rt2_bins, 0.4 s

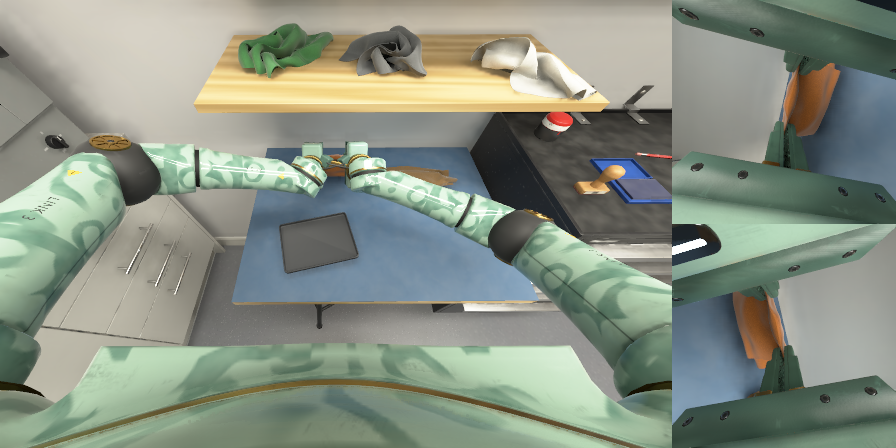R 643 -35 924, 85 17 -50, 51 0 86, 4. L 642 50 922, 86 -7 -51, -51 0 -86, 4. Base. Head 0 58. Camera 128 0 1381, 53 0 -85, 0 -100 0

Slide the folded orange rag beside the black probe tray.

0 108 128 109 128 147 128 255 109 128 109 128 148 128 255 128 128 128 128 128
